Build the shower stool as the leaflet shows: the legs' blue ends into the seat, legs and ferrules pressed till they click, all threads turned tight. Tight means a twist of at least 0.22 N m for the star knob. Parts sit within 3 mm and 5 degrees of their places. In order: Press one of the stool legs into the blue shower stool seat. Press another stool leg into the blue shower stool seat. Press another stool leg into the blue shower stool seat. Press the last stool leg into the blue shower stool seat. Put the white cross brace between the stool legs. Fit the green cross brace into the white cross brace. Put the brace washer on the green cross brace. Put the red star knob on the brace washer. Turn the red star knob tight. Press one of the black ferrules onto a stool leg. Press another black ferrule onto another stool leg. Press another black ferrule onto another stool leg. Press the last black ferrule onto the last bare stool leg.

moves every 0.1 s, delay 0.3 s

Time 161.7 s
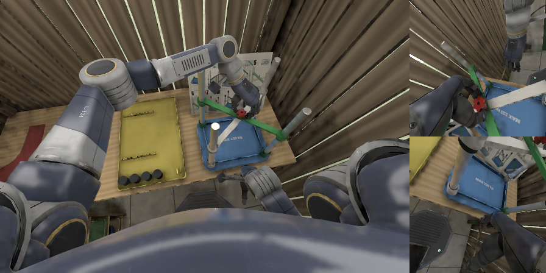C563 R538659275502592460517539591096t515488623i521606624m504606625r487607622l472604602e570604202 L536623338500600500412500547034t516478624i524428625m506428625r490460566l479461560e447566318 E494564

L499499499501465500500e482469501
L499499499500465500500
L500499499500467500500
L500499499500470499500
L500500498500471499500
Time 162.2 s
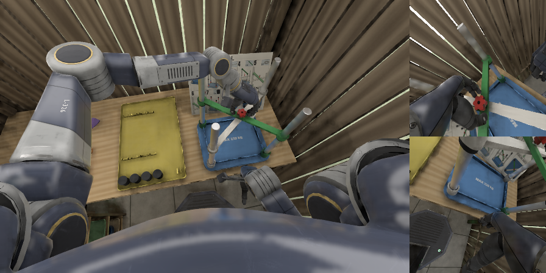C563 R539659275502592460517539591096t515488623i521606624m504606625r487607622l472604602e571604202 L536623339499600501400499494045t515483624i524423625m506424625r490460566l479461560e438558318 E494564

L500500498499470500500e511489500
L500499498499467500500e506513502
L500499499500464499500e507527503
L499499500501459500500t500495500i500504500m500504500
L499499500501453501500
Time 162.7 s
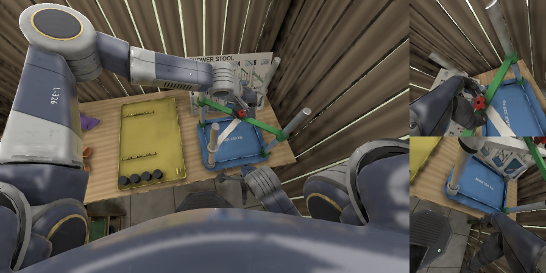C563 R538659275502592460517539591096t515488623i521606624m504606625r487607622l472604602e570604202 L536623338499600499419499441045t515483624i524423625m506424625r490460566l479461560e441543318 E494564

L500499500500451500500t500495500i500504500m500504500
L500499499500454500500t500496500i500504500m500504500e541509497
L499500499500464501500t500501500m500504500
L498500498500478501500i500503500m500504500
L498500498500490501500i500503500m500504500
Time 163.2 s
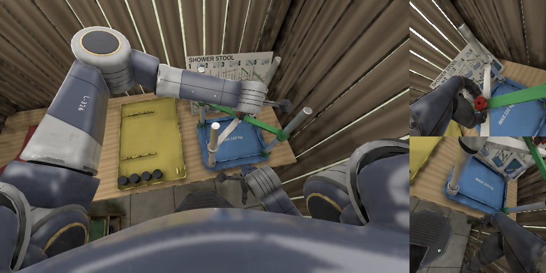C563 R538658275502592460517539591096t515488623i521606624m504606625r487607622l472604602e570604202 L536622339501600500487500401036t515479624i524427625m506428625r490460566l479461560e453552318 E494564

L498500498500496501500i500503500m500499500
L498500498500508500500i500503500e494497502
L500500498500529500500i500503500
L500499499500544500500t501496500i500501500m500503500e459493506
Re500501501 L499499498499549500500t501491499i499503499m500506499r500499498l500499498e456492504
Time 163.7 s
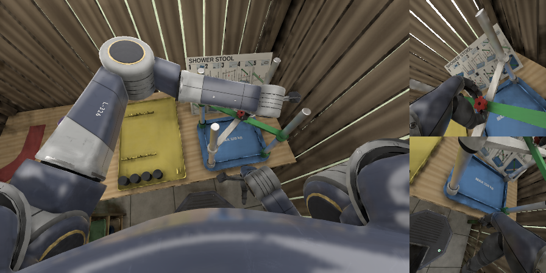C563 R538659275502592460517539591096t515488623i521606624m504606625r487607622l472604602e570604202 L536623339500600500515500401034t514480624i524432625m507431625r490460566l479461560e463555317 E494564

L498499498500548500500t501486497i499505498m500508498r500500497l501500497
L499500499500544499500t500486497i499505499l501499497e467495499
L499500499499540499500i499506499m499508498r500500497l501499497e475491498
L499499499500537499500r500500497
L500499500500534499500m500508498r500500497l500500498
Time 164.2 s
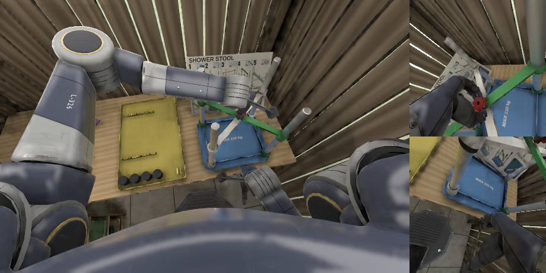C563 R539659275502592460517539591096t515488623i521606624m504606625r487607622l472604602e571604202 L536623338499600500439499420029t516477624i523433625m506432625r490460564l479461557e445552319 E494564

L500499500500532499500i500505499r500500497l500500498
L499499500500532499500
L499499499500534500500t498487497r500499497l500499498e500537497
L500499499500535500500e511537497
L500500498500539500500
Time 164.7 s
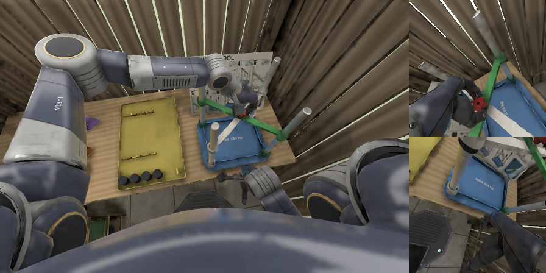C563 R538658275502592460517539591096t515488623i521606624m504606625r487607622l472604602e570604202 L536623338500600500403500474028t516477624i524434625m506433625r490460559l479460554e436554318 E494564

L499500498501543500500t499489498i499503499m500506498l500499499
L500499498501531499500t500495499i500501500m500503499l500500499
L500499498500513500500t501501500i500499500m500499500l500500501
L499499499500502500500t500502500i500498500m500498500r500500501
L499499499500497500500t500503500i500497500m500497500
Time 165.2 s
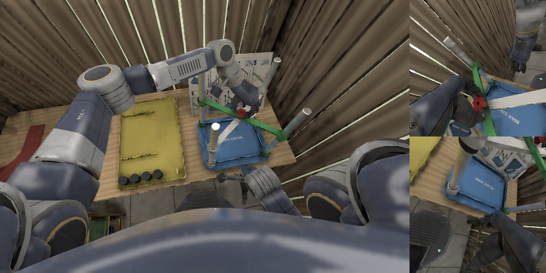C563 R538659275502592460517539591096t515488623i521606624m504606625r487607622l472604602e570604202 L536623338500600500409500542028t515477624i524434625m506433625r491459557l478458552e444570317 E494564

L499500499501486500500t500504500i500496500m500496500
L499500499501473501500t499506500i500491500m500492500r500500502l500500502e476495500
L499499500500466500500t499503500m500494500l500500503
L499499499500464499500r499499504l501502505e479484501
L499499499500464500500r499500504
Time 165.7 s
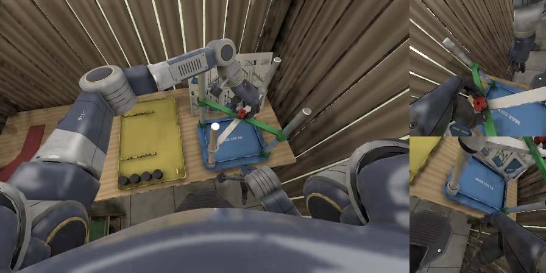C563 R538659275502592460517539591096t515488623i521606624m504606625r487607622l472604602e570604202 L536623338500600500406500533037t516481624i524430625m506428625r491459558l478459553e445570317 E494564

L499499499500464500500l500500502
L500500498500465500500r500500502l500500502e498489501
L500500498500466500500r500500502e501510499
L500499498500462500500r500500502e509531497
L500499500500455500500t500499500m500501500r500501502l500501500e520536496
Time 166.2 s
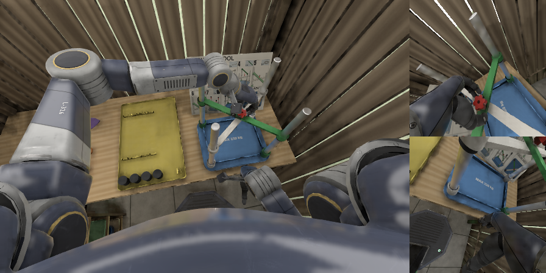C563 R539659275502592460517539591096t515488623i521606624m504606625r487607622l472604602e571604202 L536623339499600500405499468045t515483624i524423625m506423626r490459563l478460558e435561318 E494564

L500500500500450500500t500495500i500504500m500505500
L500499500501448500500
L499499500501451501500t500496500i500504500m500505500e544503498
L499500499500456501500t500496500i500504500m500505500
L499500499500467501500i500504500m500505500
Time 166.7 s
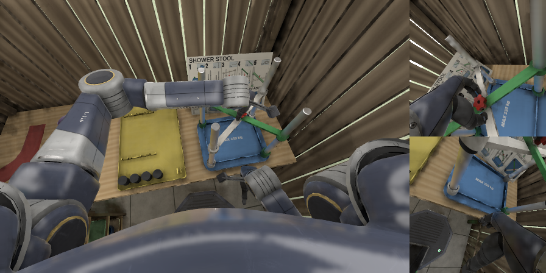C563 R539659275502592460517539591096t515488623i521606624m504606625r487607622l472604602e571604202 L536623339500600499457499410040t515481624i524425625m506426626r490460566l478461559e443572316 E494564

L498500498500481501500t500501500i500504500m500505500
L498499499500492501500i500499500m500506500
L498500499500497501500t500496499i499500500m500502499
L498500499500512500500t501491499i499502500m500503499r500499498l501499498e490497503
L499500498500533500500m500502498r500500497
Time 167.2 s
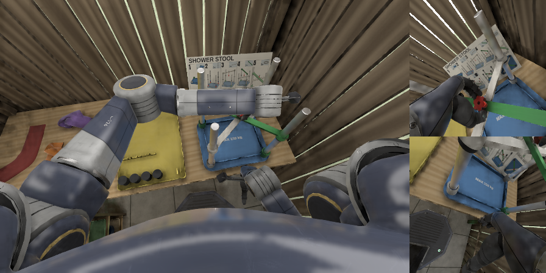C563 R538659275502592460517539591096t515488623i521606624m504606625r487607622l472604602e570604202 L536623339500600500516500401032t515479624i524431625m506433626r490460566l478461559e460574315 E494564

L499500499500545500500t500493499r500500497l501499497e456496506
L499500498500549500500t499493499i500503499m500505498r500500497
L499499498500549500500t499492498i500504499r500500497l500500498e459497500
L499500498499549500500t499490498i499505499m500506498r500500497l500500498e466494499
L500500498499546499500t499488498i499505499m500507498r500500497l500500498e474491499
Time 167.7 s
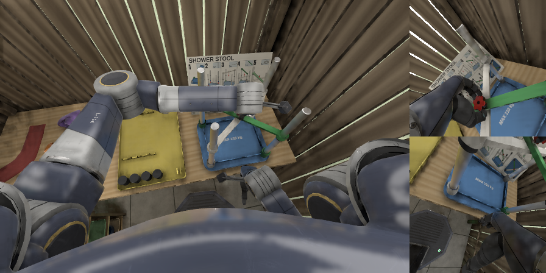C563 R538659275502592460517539591096t515488623i521606624m504606625r487607622l472604602e570604202 L536623339499600500468500405030t516477624i524430625m506433625r490460563l479460557e450573316 E494564

L500499499500542499500t499488497l500499498
L500499499500539499500r500499497l500499498
L500500499500538499500t499488497i499505499m500507497l500499498
L500499499500538499500l500499498
L500499499500540500500r500499499
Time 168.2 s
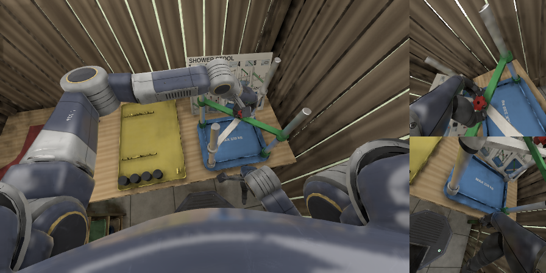C563 R538659275502592460517539591096t515488623i521606624m504606625r487607622l472604602e571604202 L536624338499600500408499462029t516476624i524431625m506433625r490460559l478459553e435570316 E494564

L500500498500543500500e529503502
L500499498500541499500t499492498i500503499m500504498
L500499498500524499500t500498500i500501500m500501500
Lt500501500i500499500m500499500r500501500
L499499498500501500500t500502500i500497500m500497500
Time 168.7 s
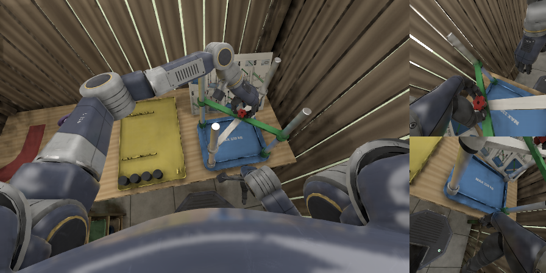C563 R538659275502592460517539591096t515488623i521606624m504606625r487607622l472604602e571604202 L536624338499600500406499535029t516476624i523431625m506433625r490458557l478458551e443574316 E494564

Lm500498500
hold
Li500501500
Li500501500
hold
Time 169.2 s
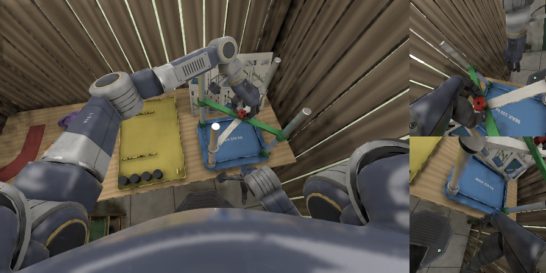C563 R538659275502592460517539591096t515488623i521606624m504606625r487607622l472604602e570604202 L536623338500600500412500547035t516479624i524428625m506431625r490459557l478458551e448574316 E494564

Lt500499500
hold
L499499499500496500500t500505500i500495500m500493500r500500502l500501501
L499499499501482500500i500494500r500500504l501502503
L499499499501469500500t499504500m500494500r500501503l500501503e471499499
L499499499500463500500r500501506l501501505
L499499499500461500500
L500499499500461500500t500494500i500504500m500505500r500500505l501501505
L500499499500461499500e493507497
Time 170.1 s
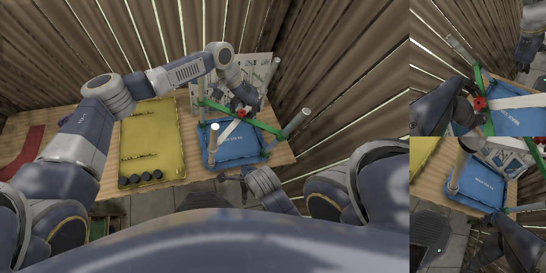C563 R538659275502592460517539591096t515488623i521606624m504606625r487607622l472604602e570604202 L536623338500600500403499524044t516483624i524424625m506424625r490460560l478460554e441574316 E494564

L500499499500461499500i500504500m500505500e503526493
L500500499500460500500t500496500i500504500m500505500e511525494
L500500499500459500500t500496500i500504500m500505500
L500499499500468500500t500501500i500504500m500505500
L499499500500481501500t500498499i499500500m500501499
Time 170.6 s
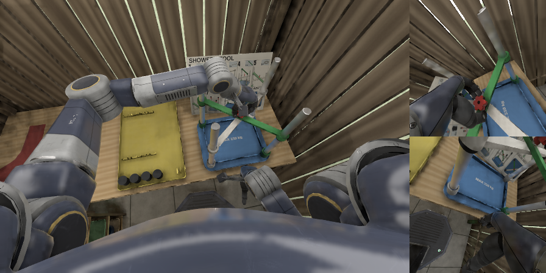C563 R538659275502592460517539591096t515488623i521606624m504606625r487607622l472604602e570604202 L536623339500600500412500453035t515478624i524427625m506429625r490460566l479461560e435576314 E494564

L499500499500491501500t500493499i499501500m500503499r500499498l500500499
L498500499t501490498i499502499m500504498r500500497l500500497
L498500499500511500500t501495499i500501500m500503499
L499500499500530500500t501494499i500502500m500505499r500500497l501500497
L499500499500541500500t500493499i500504500m500506499r500500497l501499497e482494500
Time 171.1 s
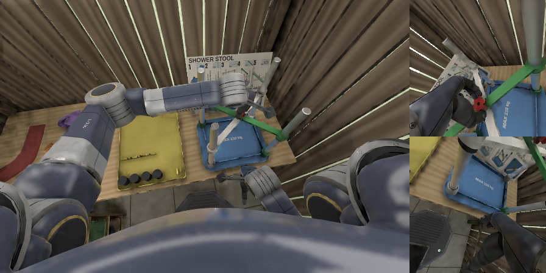C563 R538659275502592460517539591096t515488623i521606624m504606625r487607622l472604602e570604202 L536623339500600500443500418031t515477624i523430625m506431625r490460566l479461559e442580314 E494564

L499499499500543500500t499491498i500505499m500506498
L499500499500542500500t498490498i500505499m500506498r500500497l500500498
L499500499500542499500t498488497i500506498m500507497l500500498
L499500499500543499500r499499497l500500498
L499500499500545500500l500499498
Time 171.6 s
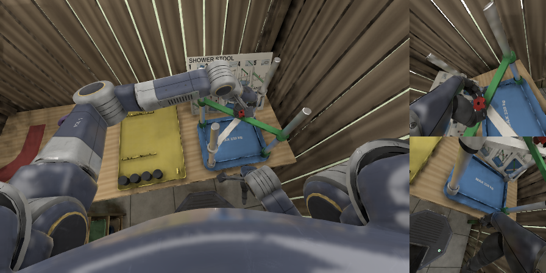C563 R538659275502592460517539591096t515488623i521606624m504606625r487607622l472604602e571604202 L536623339499600500410499457028t517475624i523431625m506432625r491460561l479460555e436578314 E494564

L500500499500549500500i499505499
L500499498499539499500t499494499i499502500m500504499
L500499498499519499500t500501500i500500501m500500501r501501501l500501501
Lt500502500i500498500m500498500
L500499499500499500500t499503500i500497500m500496500e499496501
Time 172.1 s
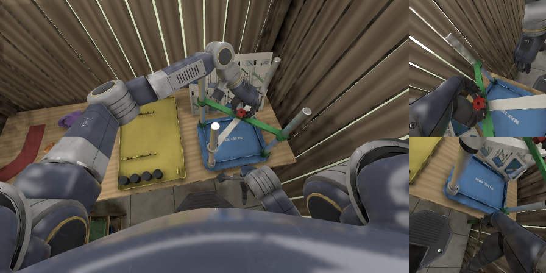C563 R539659275502592460517539591096t515488623i521606624m504606625r487607622l472604602e571604202 L536624339499600501407499538027t517474624i524432625m506433625r490459557l479459552e446578315 E494564

L500499499500491500500t499504500i500495500m500495500
L499499499500479500500t499506500i500494500m500493500r500500502l501500502
L499500499500468500500t499505500i500495500m500494500l500500502
L499500499500461500500t499504500r499499504l500499504
L499500498500457500500t499502500r499499504l500500503
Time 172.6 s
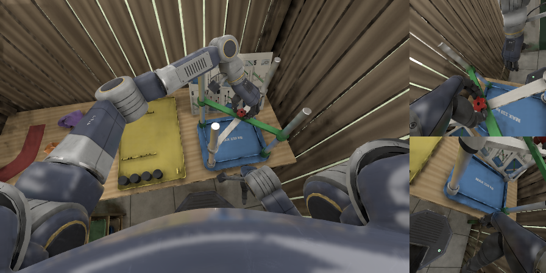C563 R538659275502592460517539591096t515488623i521606624m504606625r487607622l472604602e570604202 L536623339500600500412500548034t517478624i524429625m506429625r491460558l478460553e449577315 E494564

L500499498500457500500i500499500r499500503l500500503e486511494
L500499498500457500500r500500502e500529488
L500499499500455500500r500500502l500500502e509529488
L500499500500453500500r500500502
L500499500501452500500
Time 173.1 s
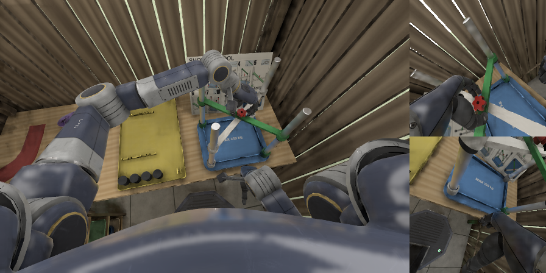C563 R539659275502592460517539591096t515488623i521606624m504606625r487607622l472604602e571604202 L536624338499600500402499479045t516483624i524424625m506423625r490460563l479460557e437581313 E494564

L499501499500452501500t499495500i500505500m500505500r500500501l501501501
L499500499500453501500e537499500
L499500499500454501500m500505500
L499500499500459501500t500496500i500504500m500505500
L499500499500467501500i500504500m500505500
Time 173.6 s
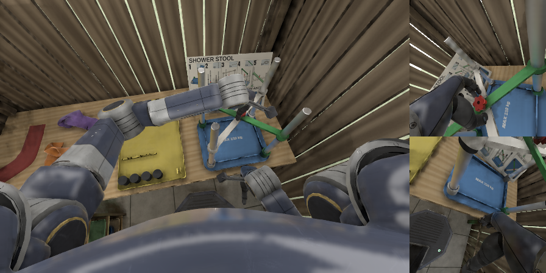C563 R538659275502592460517539591096t515488623i521606624m504606625r487607622l472604602e570604202 L536623339500600499453500412043t515482624i524424625m506424625r490460566l478461559e446590309 E494564

L498500498500478501500t500497500i500499500m500505500e522494498
L498500498500489501500t500496500m500502500
L498500498500496501500t501498500i500501500
L498500498500505501500t501493498i499506499m499504498r500500498l500500498
L499500499500525500500t501488497i499509498m499508497r500500497
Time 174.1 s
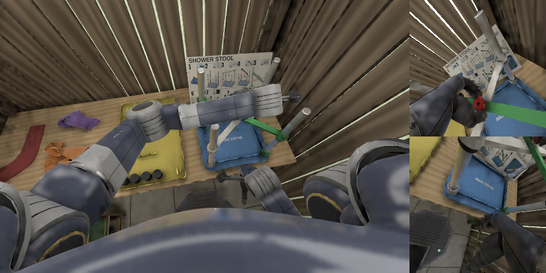C563 R538659275502592460517539591096t515488623i521606624m504606625r487607622l472604602e570604202 L536623339501600500518500402031t515477624i524430625m507431626r490460566l479461560e463589308 E494564

L499500499499544500500t500488497i499507499l501500497
L498500499500552500500t499488497m500507498r500500497e453502505
L498500498500552500500r500500497l501499497
L499500498500551500500r500500497
L499500499500550499500r500500497l500500498
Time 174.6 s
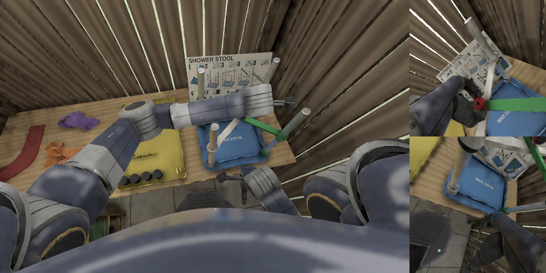C563 R538659275502592460517539591096t515488623i521606624m504606625r487607622l472604602e570604202 L536624339499600499487499401028t516475624i523432625m506433625r490460564l479461558e455590309 E494564

L499499499500548499500r500500497l500500498
L499500499500547499500e490487505
L499500499499546499500t498488498r500499498l500499498
L499500500499545500500
L500500500500547500500
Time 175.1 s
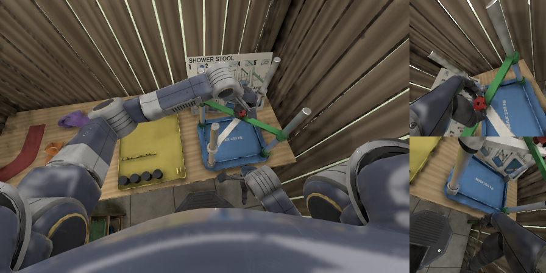C563 R538659275502592460517539591096t515488623i521606624m504606625r487607622l472604602e570604202 L536623339499600500412499452027t516474624i523432625m506433625r490460559l479461554e439589310 E494564

L500500499500550499500t498488497r499499499l500499499
L500499499500540499500t499494498i500503499m500503499r500499499
L500499499499520499500t501500500i500499500m500501500r500501500l500500501e517490503
Lt500501500i500498500m500498500r500501501l500501501
L499499498500501500500t500502500i500497500m500497500
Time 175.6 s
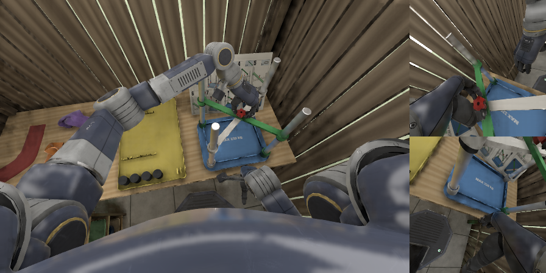C563 R539659275502592460517539591096t515488623i521606624m504606625r487607622l472604602e571604202 L536624339499600501407499537027t516475624i523432625m506433625r490459557l479459552e448582313 E494564

hold
hold
Lm500499500r500500501l501500501
Lt499501500m500499500r500500503
Lm500499500r500501504l500500502
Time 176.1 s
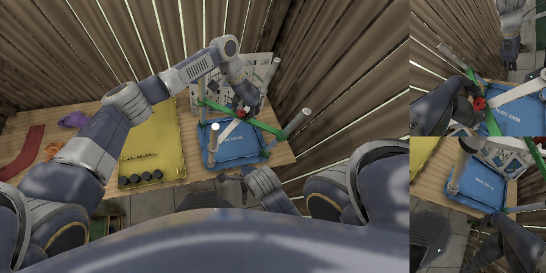C563 R538659275502592460517539591096t515488623i521606624m504606625r487607622l472604602e571604202 L536623338500600500415500553033t516477624i524429625m506430625r490460558l478460553e452580314 E494564

hold
Lr500500502l500500502
Lr500500502e498495502
Ll500500502e496487505
Lr500500502e495481506
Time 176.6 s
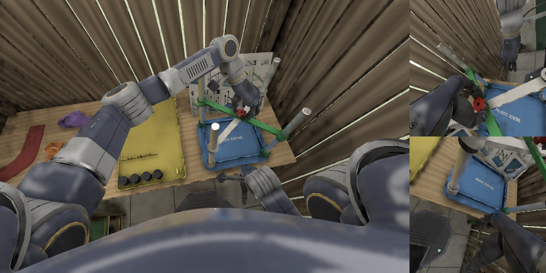C563 R538659275502592460517539591096t515488623i521606624m504606625r487607622l472604602e570604202 L536623338500600500415500553035t516478624i524429625m506429625r490461562l478460555e452580314 E494564

Ll500500502e496480506
Lr500499501e495479505
L499500499r500499501e498478505
Le500479504
Lr500500501l501501501e501482503
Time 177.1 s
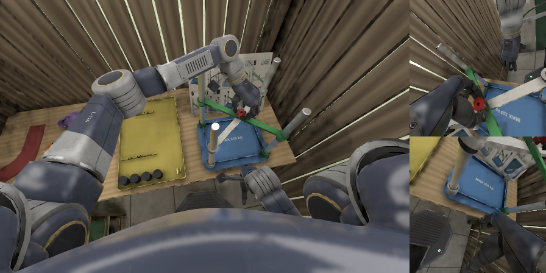C563 R538659275502592460517539591096t515488623i521606624m504606625r487607622l472604602e570604202 L536624338500600500415500553035t515478624i524429625m506429625r490461564l478460558e450572316 E494564

hold
hold
Ll500500501
hold
hold
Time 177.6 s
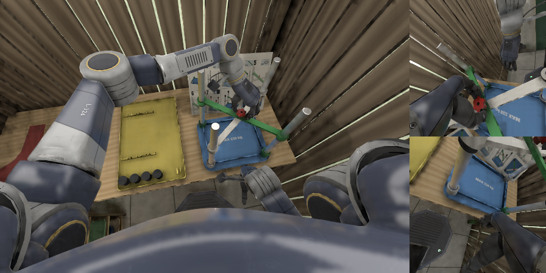C563 R538659275502592460517539591096t515488623i521606624m504606625r487607622l472604602e570604202 L536623338500600500415500553035t515478624i524429625m506429625r490460566l479461559e450563318 E494564

L499499499500487500500t500505500i500494500m500495500
L499499499501473500500e474490501
L498499500501463500500
L499499499500458500500i500499500m500498500e478469500
L500499498500462499500e491459499
L500499499500468499500
L500500499500471499500
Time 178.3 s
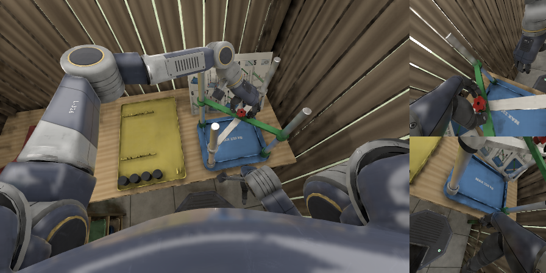C563 R538658275502592460517539591096t515488623i521606624m504606625r487607622l472604602e570604202 L536623339499600501402499521044t515483624i524423625m506424625r490460566l479461560e441559318 E494564

L500499499500472500500e525452492
L500499499500474500500
L500498499500475500500e523475492
L500499498499474500500e510498499
L499500499500467500500e504516505
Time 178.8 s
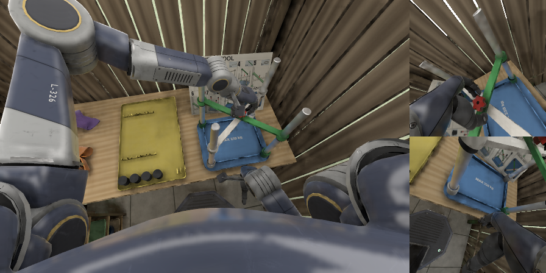C563 R538659275502592460517539591096t515488623i521606624m504606625r487607622l472604602e570604202 L536624339499600500408499461045t515483624i524423625m506423625r490460566l479461560e444535316 E494564

L499499500500460499500t500498500i500501500m500501500
L499499500501455499500t500495500i500505500m500505500
L500499499501453500500
L501499498500456501500t500496500i500505500m500505500e536510496
L500500498500462501500t500496500i500504500m500505500
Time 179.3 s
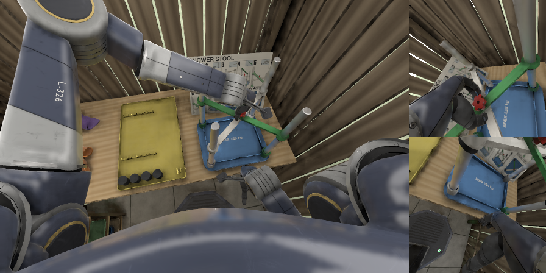C563 R539659275502592460517539591096t515488623i521606624m504606625r487607622l472604602e571604202 L536623339500600499444499417045t515483624i524423625m506423625r490460566l479461560e452533316 E494564

L499500498500473501500i500505500m500505500e524506495
L498500498499485500500t499497500i500499500m500505500
L498500499500493500500t500499500i500500499m500501500
L498500499t501493499i500503500m500503499r500500499l500500499
L499500499500514500500t502488497i499506499m500505498r500500497l501500497
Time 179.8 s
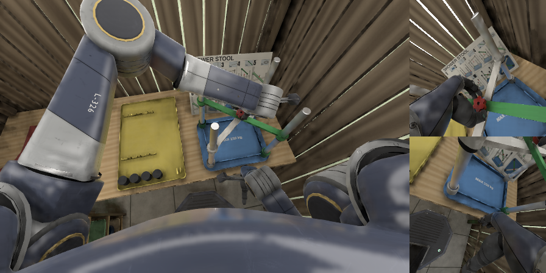C563 R538659275502592460517539591096t515488623i521606624m504606625r487607622l472604602e570604202 L536623339500600500513500401031t515477624i524431625m506431625r490460566l479461560e468538314 E494564

L499500499500536500500t502486497i499506499m500506498e470490506
L499499499500548500500t501486497i499507499m500507498r500500497
L499499498500551500500t499487497i499508498r500500497l500500498e458493505
L499499498500546500500l500500498
L499499498500539500500r500500497l500500498e474497501
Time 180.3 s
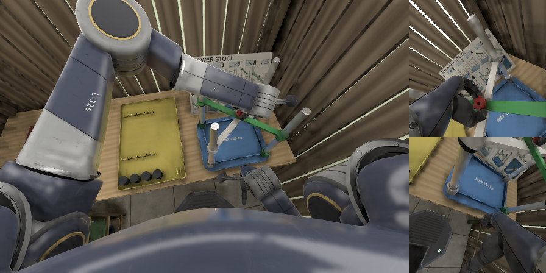C563 R538659275502592460517539591096t515488623i521606624m504606625r487607622l472604602e570604202 L536624339500600500494500400028t517475624i523431625m506432625r490460563l479461557e464537315 E494564

L500500498499534499500r500500497l501499498e482494499
L500500498499531499500
L499499499500529499500r500499498l500499498
L499499499500528499500t499489498i500506499m500506498l500500498e477533506
L500499499500527500500t499491498i500505499m500504498r499499498l500499498e478550506
